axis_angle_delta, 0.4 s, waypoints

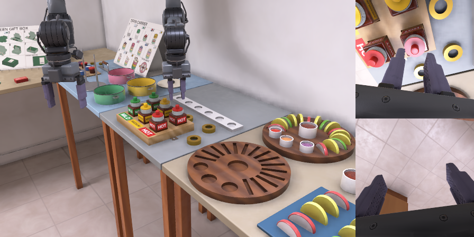R 546 -276 195, 5 0 -100, 49 87 2, 94. L 476 102 137, 0 0 -100, 23 97 0, 32. Base. Camera 1561 -265 573, -86 29 -42, 33 94 -3

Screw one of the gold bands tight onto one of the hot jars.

right position: 0.0 0.0 0.0
left position: 0.0 0.0 0.4; rotation: 0.58 0.81 -0.06 0.1
base: 0.1 -0.1 0.0
